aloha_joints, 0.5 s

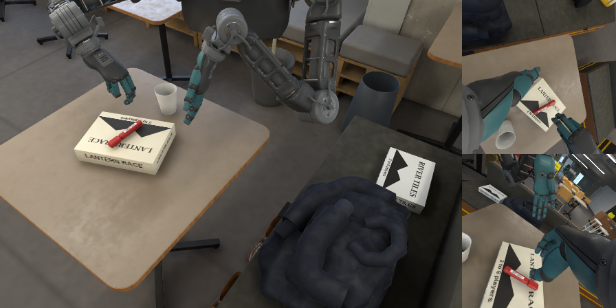R joints -14 69 18 136 95 -73 -28, 353 -264 893, 0 0 -100, 40 92 0, 36, tips 15 21 124, 23 72 125, 6 72 125, -10 40 66. L joints 34 10 -49 133 37 -101 155, 360 -115 949, 8 -95 -32, -39 -32 86, 29, tips 55 -104 74, 27 -144 97, 4 -153 102, -18 -145 97. Torso joints 229. Base. Camera 1094 186 1507, -68 -13 -72, -19 98 0
[0.590, 0.167, -0.851, 2.318, 0.643, -1.758, 2.713, 0.30, 0.055, -0.104, 0.074, 0.027, -0.144, 0.097, 0.004, -0.153, 0.102, -0.018, -0.145, 0.097, -0.246, 1.212, 0.321, 2.380, 1.664, -1.280, -0.483, 0.37, 0.015, 0.021, 0.124, 0.023, 0.072, 0.125, 0.006, 0.072, 0.125, -0.010, 0.040, 0.066, 0.229, 0.000, 0.000, 0.000]

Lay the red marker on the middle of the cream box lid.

[0.590, 0.167, -0.851, 2.318, 0.643, -1.758, 2.713, 0.30, 0.055, -0.104, 0.074, 0.027, -0.143, 0.097, 0.004, -0.153, 0.102, -0.018, -0.145, 0.097, -0.241, 1.216, 0.319, 2.379, 1.671, -1.282, -0.480, 0.37, 0.015, 0.021, 0.125, 0.023, 0.072, 0.125, 0.006, 0.073, 0.125, -0.010, 0.040, 0.066, 0.229, 0.000, 0.000, 0.000]
